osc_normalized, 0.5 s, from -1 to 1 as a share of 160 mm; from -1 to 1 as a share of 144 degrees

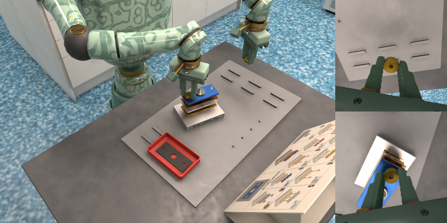R 506 -27 1014, 0 1 -100, -83 -55 -1, 24. L 512 220 1050, 1 1 -100, -98 20 0, 23. Base. Camera 1038 -434 1668, -57 35 -74, 54 84 -2

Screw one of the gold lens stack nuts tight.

[0.000, 0.000, 0.000, -0.004, 0.003, -0.449, 0.79, 0.000, 0.000, 0.000, 0.000, 0.000, 0.000, 0.66, 0.000, 0.000, 0.000]
